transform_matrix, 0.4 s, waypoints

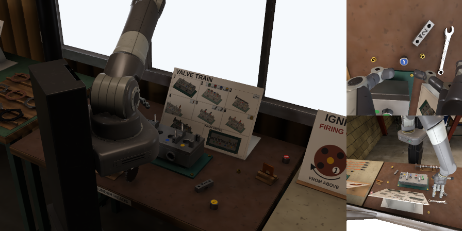R 293 522 82, 0 0 -100, 86 52 0, 44, tips 0 -35 158, 30 124 157, 0 32 160, -30 124 157. Base. Camera -316 -1042 1078, 41 76 -51, 88 -47 0
matrix: -0.515 0.857 -0.002 0.293 0.857 0.515 -0.005 0.522 -0.003 -0.004 -1.000 0.082; gripper: 0.044; thumb: 0.000 -0.035 0.158; index: 0.030 0.124 0.157; middle: 0.000 0.032 0.160; ring: -0.030 0.124 0.157
base: 0.000 0.000 0.000

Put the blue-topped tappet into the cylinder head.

matrix: -0.507 0.862 -0.001 0.294 0.862 0.507 -0.001 0.524 -0.001 -0.001 -1.000 0.024; thumb: 0.000 -0.034 0.158
